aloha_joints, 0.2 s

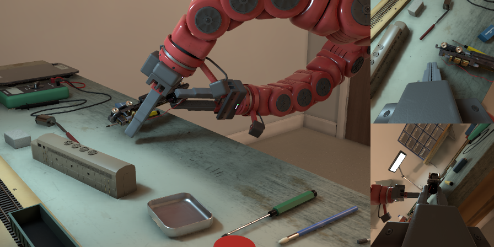R joints 4 -9 10 22 27 13 55, 492 -290 888, 98 -14 17, 8 -51 -86, 19. L joints -45 13 12 18 27 -26 -12, 635 -220 878, 37 -44 -82, -77 -64 0, 1. Torso joints 736. Camera 991 447 1140, -54 -78 -32, -82 58 -3
[-0.790, 0.232, 0.204, 0.307, 0.468, -0.449, -0.216, 0.01, 0.066, -0.161, 0.182, 0.390, 0.475, 0.222, 0.955, 0.23, 0.736]

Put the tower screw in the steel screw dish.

[-0.785, 0.234, 0.205, 0.315, 0.469, -0.463, -0.206, 0.01, 0.061, -0.160, 0.181, 0.388, 0.474, 0.227, 0.957, 0.00, 0.736]
